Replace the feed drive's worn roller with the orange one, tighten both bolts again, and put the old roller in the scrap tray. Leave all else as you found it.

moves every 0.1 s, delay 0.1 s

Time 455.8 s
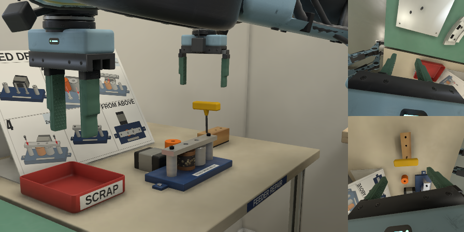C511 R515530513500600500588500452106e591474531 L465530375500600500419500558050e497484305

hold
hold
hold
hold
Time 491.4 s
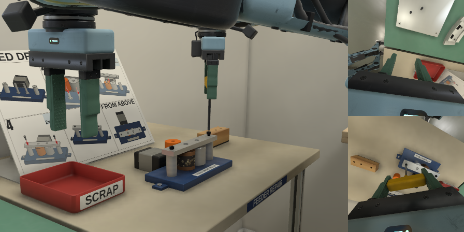C511 R516531473500600500491500400079e576481522 L465530375500600500419500558050e497484305

R500500499500556500500e500495499
R501500499500555500500
R501500499500555500500e501493499
R500500500499556500500
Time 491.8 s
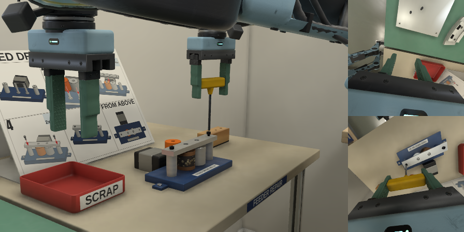C511 R517532472500600500421500439079e576480522 L465530375500600500419500558050e497484305

R499500500499556500500e501492499
R499501500500556500500
R499499499500556500500
R500499499500555500500e501494499
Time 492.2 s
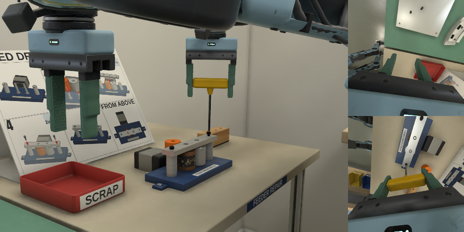C511 R516532472500600500401500517079e577477522 L465530375500600500419500558050e497485305

R500500500499555500500
R499500500499556500500e500493498
R499501501500556500500
R499499500500556500500e501491498
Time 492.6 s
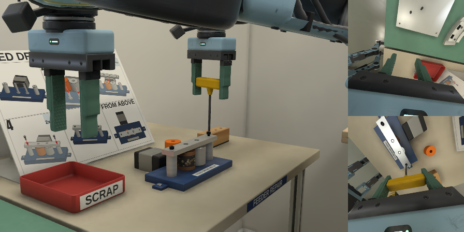C511 R516532472500600500446500584079e577475521 L465530375500600500419500558050e497484305

R500499500500556500500
R500500500499555500500
R500501501499555500500e502491499
R500500501500556500500
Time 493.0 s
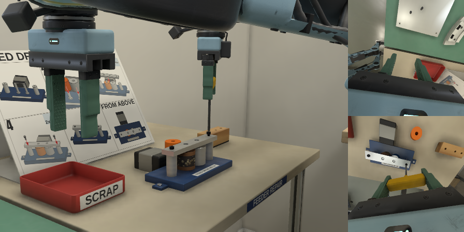C511 R516532472500600500524500597079e577472520 L465530375500600500419500558050e497485305

R500499500500556500500
R501501500500556500500e502492498
R500499501500556500500
R500499501499555500500e503488497
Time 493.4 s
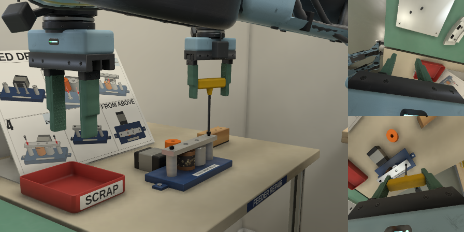C511 R516532473500600500588500547079e578468519 L465530375500600500419500558050e497484305

R500499501499556501500
R501501500500552500500
R501502500500533500500
R500502500500512500500
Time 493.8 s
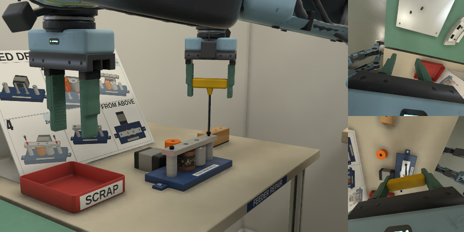C511 R516532473500600500596500473079e579464518 L465530375500600500419500558050e497484305

R500504500
R500504500
R500503500
hold
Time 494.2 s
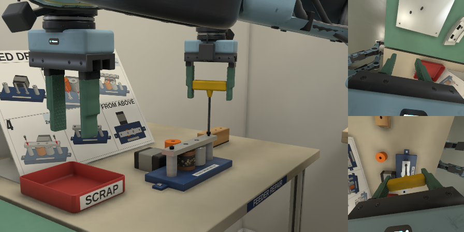C511 R516533473500600500595500469079e579464518 L465530375500600500419500558050e497484305

hold
R500501500500477500500
R499501500500454500500e497507501
R499501500501445500500
R500501500501444500500
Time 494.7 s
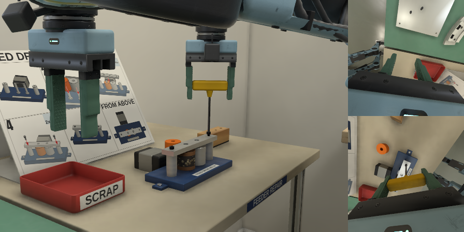C511 R516533473500600500599500511079e578465519 L465530375500600500419500558050e497484305

R500501500500444500500e499511504
R500501500500444500500
R500501500500444500500e498508502
R500501499500444500500
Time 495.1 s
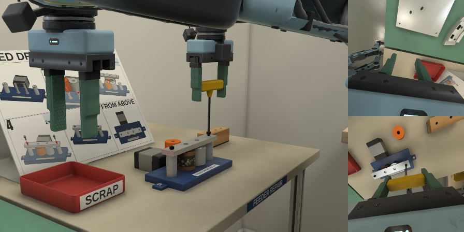C511 R516533473500600500559500581079e578470520 L465530375500600500419500558050e497484305

R500501499500445500500
R500501499500445500500e497507500
R500501500500444500500
R501501499500444500500
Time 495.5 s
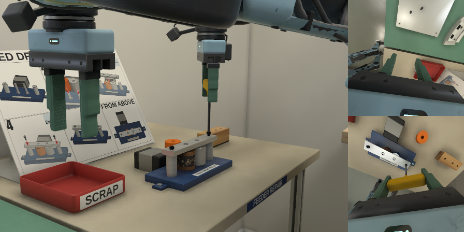C511 R516533472500600500481500598079e577473521 L465530375500600500419500558050e497484305

R501501499500444500500e499506501
R501501500500444499500
R501501500500444499500
R501501500500444500500e499506501
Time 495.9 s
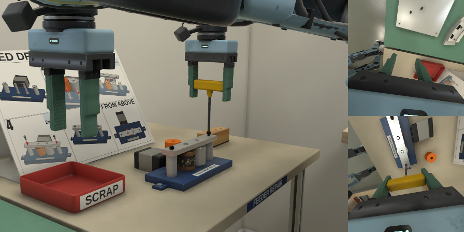C511 R516533472500600500415500552079e577476521 L465530375500600500419500558050e497484305

R501501500500444500500
R501501500501444500500
R501501500501445500500e499507501
R501501501500445499500
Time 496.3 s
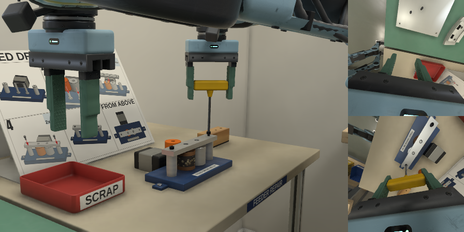C511 R516533472499600500404500473079e577479522 L465530375500600500419500558050e497484305

R501501501500444499500e500505501
R501501501500444500500
R500502501501444500500e499504500
R500501501501444499500
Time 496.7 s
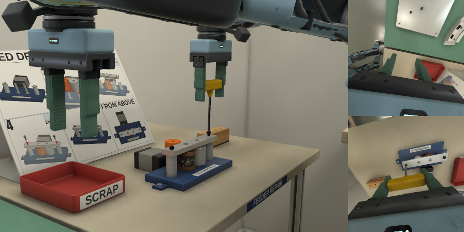C511 R516533472499600500455499411079e577481522 L465530375500600500419500558050e497484305

R500501501501444499500e499504500
R500501501500448500500
R500498501500468500500
R500494500500492500500
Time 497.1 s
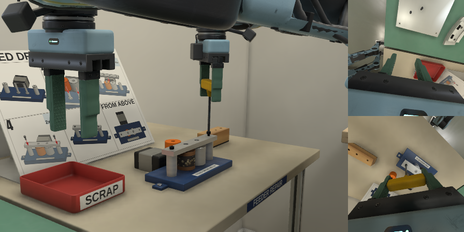C511 R516533473500600500529500404079e576483523 L465530375500600500419500558050e497484305

R500494500500521500500e501491499
R500497500500543500500
R500499500500554500500
R501500500500556499500
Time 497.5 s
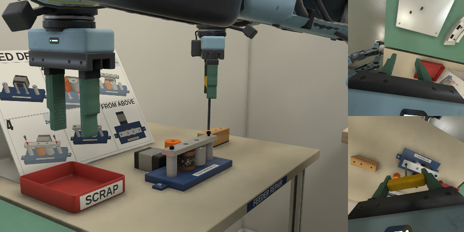C511 R516531473500600500491500400079e576481522 L465530375500600500419500558050e497484305

R500500499500555500500e500494499
R500500499500555500500
R500500499500556500500e502493500
R500499500500556500500
